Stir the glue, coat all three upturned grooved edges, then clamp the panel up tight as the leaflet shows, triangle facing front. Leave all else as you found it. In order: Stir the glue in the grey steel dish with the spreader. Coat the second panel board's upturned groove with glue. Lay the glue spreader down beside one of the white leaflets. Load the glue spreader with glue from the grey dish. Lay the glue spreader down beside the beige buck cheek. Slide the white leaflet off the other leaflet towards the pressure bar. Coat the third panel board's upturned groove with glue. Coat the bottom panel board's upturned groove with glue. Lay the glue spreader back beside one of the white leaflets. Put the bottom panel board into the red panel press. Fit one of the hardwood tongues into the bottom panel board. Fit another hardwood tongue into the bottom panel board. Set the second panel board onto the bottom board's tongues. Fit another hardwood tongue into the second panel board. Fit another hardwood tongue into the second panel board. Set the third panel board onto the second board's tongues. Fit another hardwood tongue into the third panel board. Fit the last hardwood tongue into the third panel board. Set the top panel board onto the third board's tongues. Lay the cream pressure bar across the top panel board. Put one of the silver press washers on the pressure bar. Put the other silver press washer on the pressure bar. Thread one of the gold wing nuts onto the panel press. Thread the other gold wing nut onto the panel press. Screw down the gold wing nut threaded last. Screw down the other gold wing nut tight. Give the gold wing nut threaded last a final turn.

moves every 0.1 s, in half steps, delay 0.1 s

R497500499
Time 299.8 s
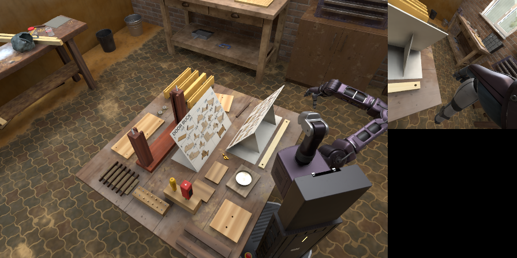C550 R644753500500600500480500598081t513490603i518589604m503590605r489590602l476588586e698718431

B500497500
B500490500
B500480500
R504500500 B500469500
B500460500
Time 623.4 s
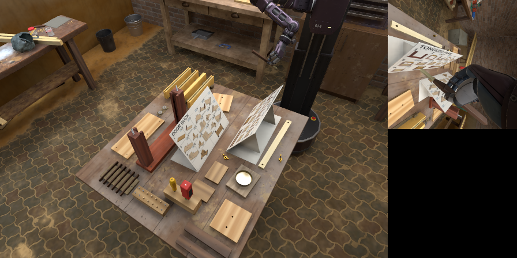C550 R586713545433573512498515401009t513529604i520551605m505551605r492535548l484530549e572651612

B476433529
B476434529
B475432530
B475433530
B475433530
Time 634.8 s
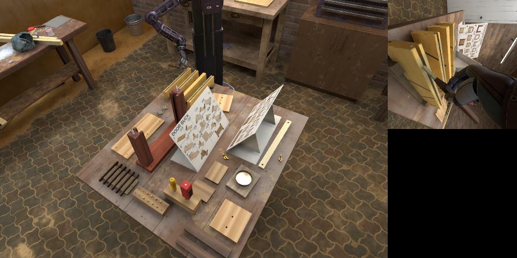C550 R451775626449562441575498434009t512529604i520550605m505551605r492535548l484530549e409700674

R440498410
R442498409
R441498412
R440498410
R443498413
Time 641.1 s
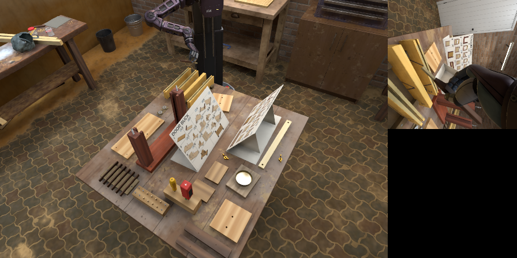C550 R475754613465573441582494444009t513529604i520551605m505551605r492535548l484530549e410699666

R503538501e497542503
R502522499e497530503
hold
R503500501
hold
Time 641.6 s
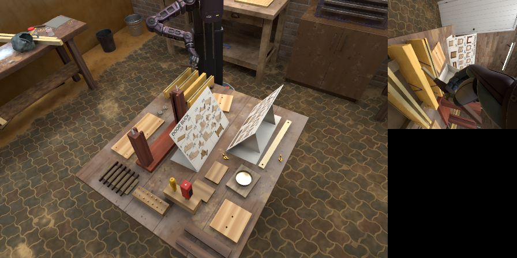C550 R476762613465573441583494444009t513529604i520551605m505551605r492535548l484530549e410708666

hold
hold
R491518527501500504500
R486534551501500508500
R488546550501500508500
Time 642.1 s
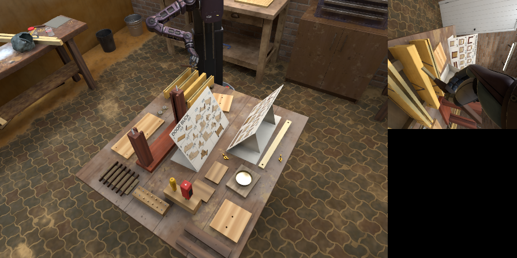C550 R474765618463572441583497444009t513529604i520551605m505551605r492535548l484530549e409709668

R496544534
R500530515
hold
hold
hold
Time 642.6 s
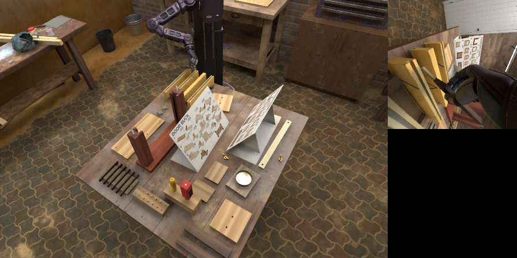C550 R473771622462572442583498444009t513529604i520551605m505551605r492535548l484530549e410712669

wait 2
R507512497492500507500
R512522497484498513500
R513524499485498510500
R504518500
R493510499
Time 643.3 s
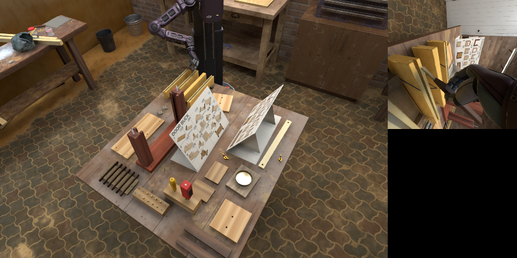C550 R474774621459565436583499445009t513529604i520551605m505551605r492535548l484530549e412716667

R486506497
R483502496
R485502495
R488506492
R495510487
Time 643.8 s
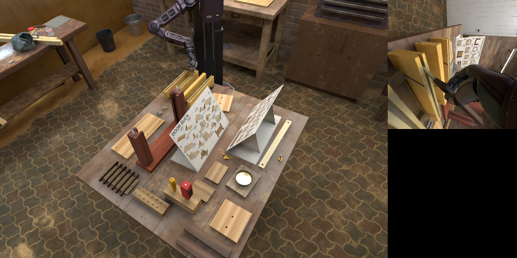C550 R471776620458564436583498445009t513529604i520551605m505551605r492535548l484530549e411715669

R496512484
R494510481
R476506456
R456502427
R439500408e492470497
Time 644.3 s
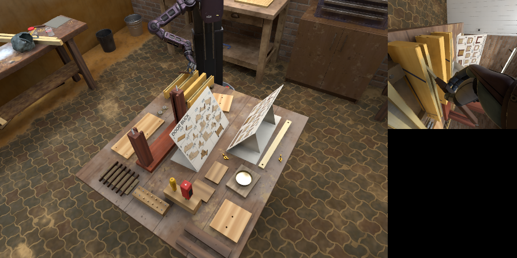C550 R467779613458564436583499445009t513529604i520551605m505551605r492535548l484530549e410713668

R434500401
R435498403
R435498403
R436498405
R439498406
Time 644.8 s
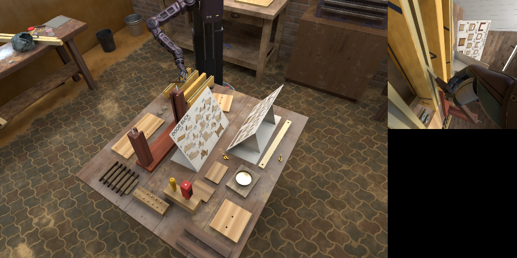C550 R452779591458564436583499445009t513529604i520551605m505551605r492535548l484530549e410710666

R442498414
R446498418
R451498425
R456498434
R468496453
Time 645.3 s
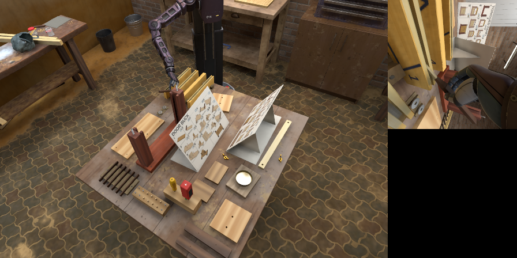C550 R436779567459565436583499445009t513529604i520551605m505551605r492535548l484530549e417712658

R484496476
R510498513
R531498544
R542498561
R542498563e479488523
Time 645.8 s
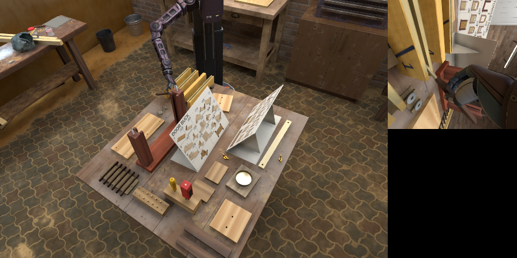C550 R436779567458564436583499445009t513529604i520551605m505551605r492535548l484530549e415711660

R542500563e482488520
R544500560
R544500560
R542498561
R542498563
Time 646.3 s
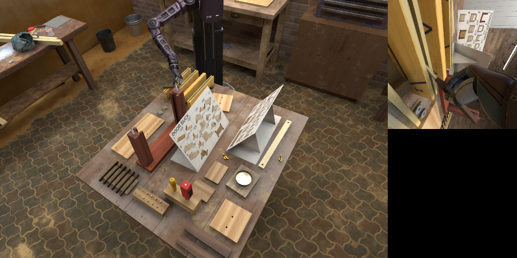C550 R447779583458564436583498445009t513529604i520551605m505551605r492535548l484530549e411709665

R542500561
R542500561
R544500560
R544500560
R541500559
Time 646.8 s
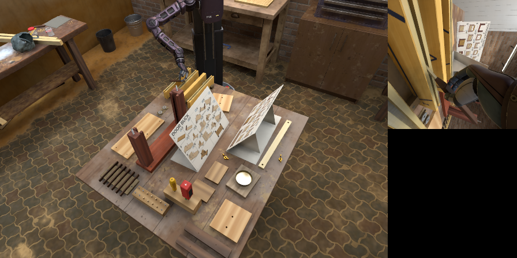C550 R457779598458564436583498445009t513529604i520551605m505551605r492535548l484530549e410711668

R541500559
R542500561
R544500560
R544500560e510516492
R544500560
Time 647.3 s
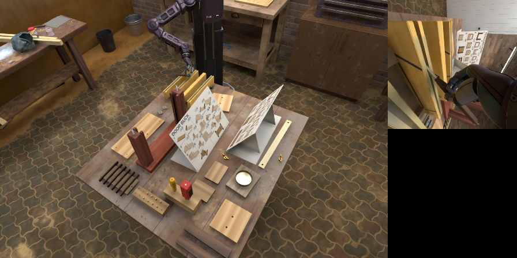C550 R467779613458564436583498445009t513529604i520551605m505551605r492535548l484530549e411714668

R539500555
R526500537
hold
R503500503
hold
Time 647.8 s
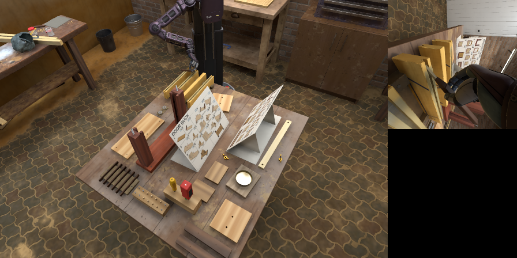C550 R473779622458564436583498445009t513529604i520551605m505551605r492535548l484530549e412717667

hold
R481500469
R459500437
R444498415498502501500
R443498411
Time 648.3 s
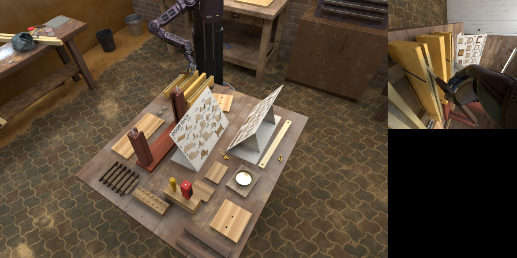C550 R466779612458564436583499444009t513529604i520551605m505551605r492535548l484530549e411714668

R440498410
R439498408
R439498408
R439498408e508488482
R441498412
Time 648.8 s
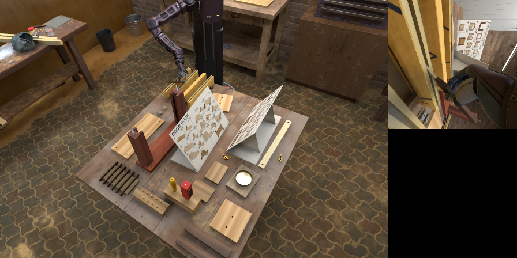C550 R451779588458564436583498444009t513529604i520551605m505551605r492535548l484530549e411710666

R445498417
R447498422
R451498427
R453498431
R457498435
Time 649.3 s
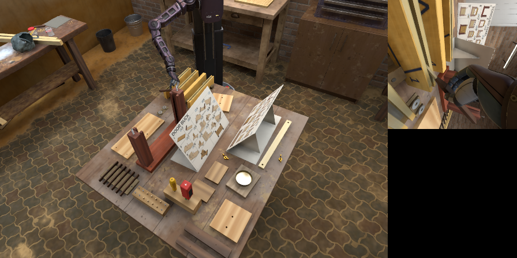C550 R438779570458564436583498444009t513529604i520551605m505551605r492535548l484530549e414711661

R469498454
R487498477
R512498514
R531496544
R540496562
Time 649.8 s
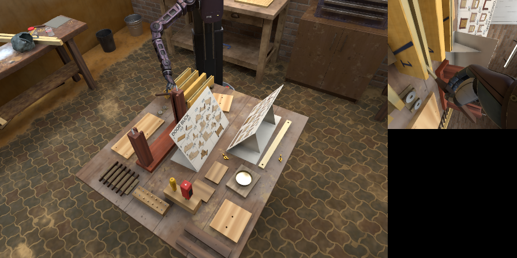C550 R435779564458564436583498444009t513529604i520551605m505551605r492535548l484530549e418713657

R542498563
R542500563
R544500560
R542500561
R542500561e490492513
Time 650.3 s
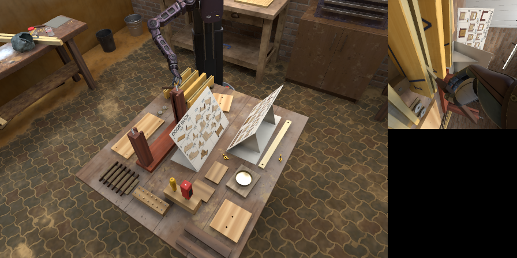C550 R445779579458564436583498444009t513529604i520551605m505551605r492535548l484530549e412710663

R542500561
R544498560
R542500561
R544500560
R544498560
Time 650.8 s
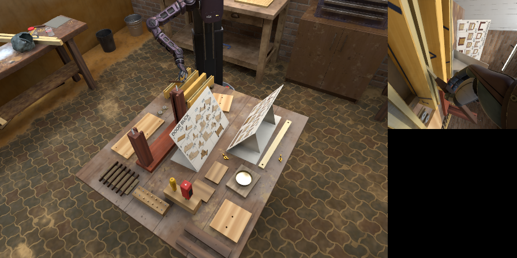C550 R455779595458564436583498444009t513529604i520551605m505551605r492535548l484530549e410710667

R542500561
R542500561
R543500558
R543500558
R544500560
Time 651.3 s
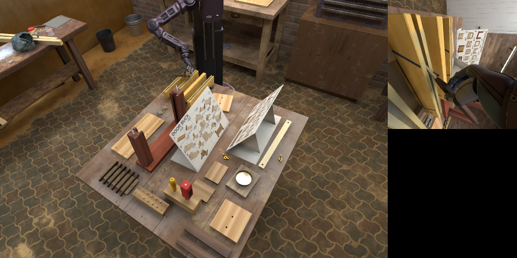C550 R466779611458564436583498444009t513529604i520551605m505551605r492535548l484530549e411713668

R542500561
R540500557
R526500537
R512500514
hold
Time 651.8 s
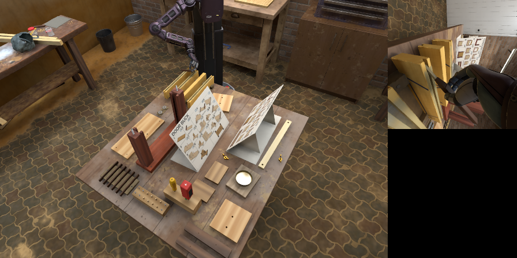C550 R473779622458564436583498444009t513529604i520551605m505551605r492535548l484530549e413718667

hold
R502480499e497486497
R504458500e488474498
R512448497503498501500
R528454495507494501500
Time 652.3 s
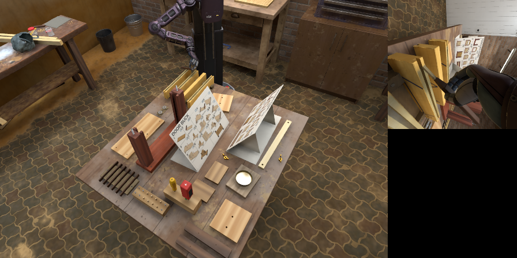C550 R473774622458564436583498444009t513529604i520551605m505551605r492535548l484530549e412716667

R557472486514490503500
R585488476521484504500
R602498474526480505500
R607500476527480504500e574504421
R607502483527480502500e577496424
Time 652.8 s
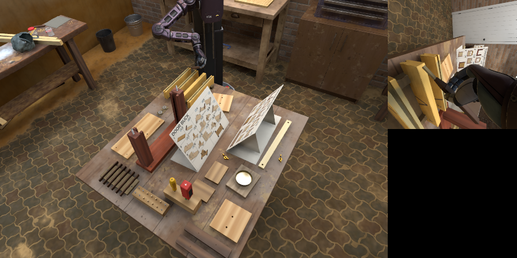C550 R491769618463573442589509455009t513529604i520551605m505551605r492535548l484530549e420716656

R605504488525480503500
R604510495522482502500
R604518501520484503500
R604526497520484501500
R597526489518486501500
